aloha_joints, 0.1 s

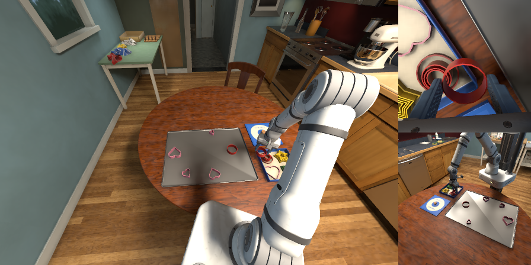R joints 5 38 111 0 31 0, 557 -41 829, 0 0 -100, 8 100 0, 58. Torso joints 488. Base. Camera -2 176 1517, 62 22 -75, 33 -94 0
[0.082, 0.665, 1.935, 0.002, 0.546, -0.003, 0.53, 0.488, 0.000, 0.000, 0.000]

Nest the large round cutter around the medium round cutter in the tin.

[0.151, 0.690, 1.906, -0.014, 0.545, -0.039, 0.50, 0.488, 0.000, 0.000, 0.000]
